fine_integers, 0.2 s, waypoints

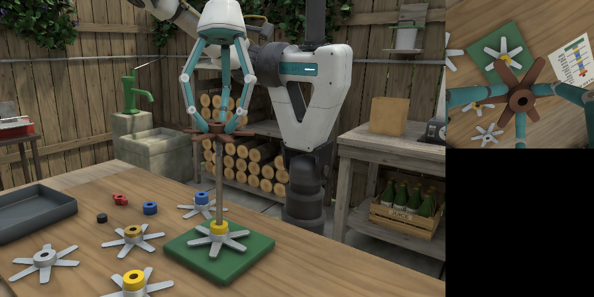R 497 120 246, 22 15 -96, 79 55 27, 32, tips 0 -24 198, 18 12 198, -18 12 199. Base. Camera 873 512 376, -67 -68 -29, -71 70 -1
49677,12044,24623,13798,26574,3617,3218,0,-2361,19778,1830,1213,19835,-1828,1207,19853,0,0,0

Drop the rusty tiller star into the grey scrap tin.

50616,10249,28477,13797,26566,3575,1746,0,-454,19211,-139,-453,18942,163,-537,18957,-7,0,0
